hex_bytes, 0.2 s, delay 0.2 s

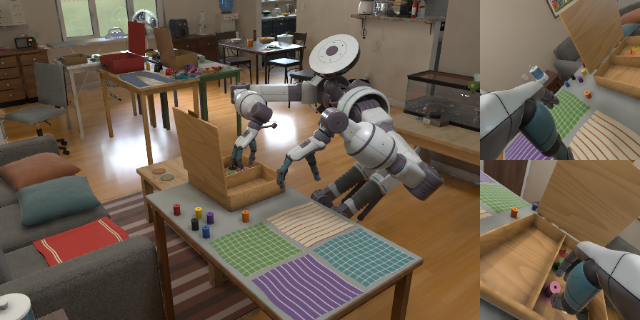R 4 827 1869, 0 100 0, -81 0 -58, 38, tips 21 29 153, 30 87 155, 5 87 154. L 199 696 1418, 0 100 0, 97 0 25, 119, tips 21 13 152, 30 -130 154, 6 -130 154. Base. Camera 915, -1 40 92, 100 3 0

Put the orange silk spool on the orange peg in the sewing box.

9BE8E27B87F7808858A9D7FD7F17FF7F480C800800800800800800800800800800000800800800800800800800800800800800800
